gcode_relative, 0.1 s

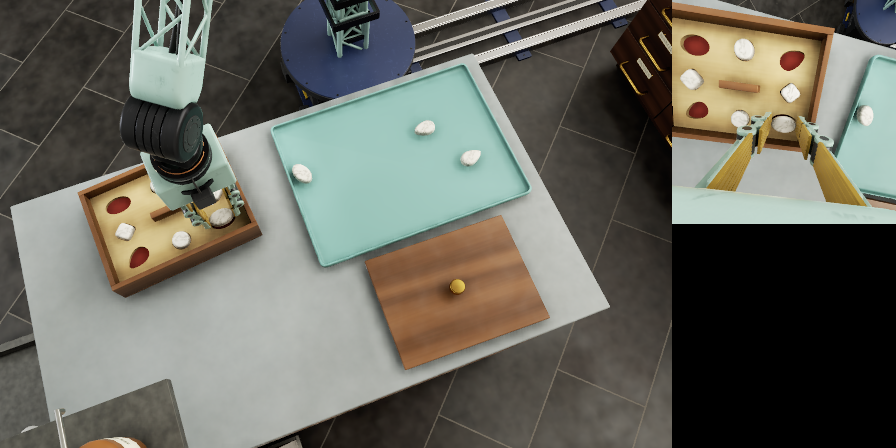R 759 -568 80, -1 1 -100, -9 100 1, 48. Camera 1200 -471 1083, -31 10 -94, 35 94 -2

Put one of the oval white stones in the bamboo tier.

G91 G1 X0.0 Y0.1 Z-2.8 A0.0 B0.0 C0.0 S43.9
